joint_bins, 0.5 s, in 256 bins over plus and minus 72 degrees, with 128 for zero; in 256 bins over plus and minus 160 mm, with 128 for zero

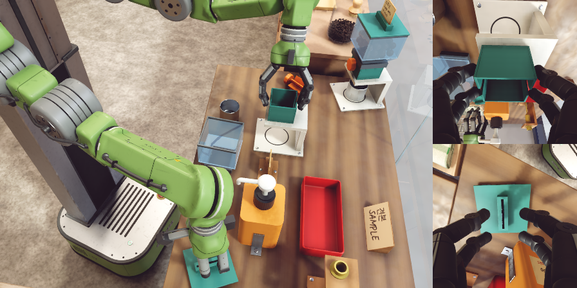R joints 8 15 59 24 139 121 -2, 601 -272 72, 0 0 -100, -67 74 0, 38, tips 18 -27 147, 18 27 146, -18 27 146, -18 -27 146. L joints 6 6 65 38 162 127 -27, 605 142 144, 14 -43 -89, 96 29 1, 71, tips 18 43 147, 18 -43 147, -18 -43 147, -18 43 147. Torso joints 816. Base. Camera 746 -523 817, -27 55 -79, 90 44 0

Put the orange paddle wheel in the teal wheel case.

128 128 128 128 128 128 128 77 128 128 128 128 128 128 128 128 128 128 128 128 133 127 139 121 113 142 105 191 128 136 128 128 119 128 128 119 128 128 136 128 128 128 128 128
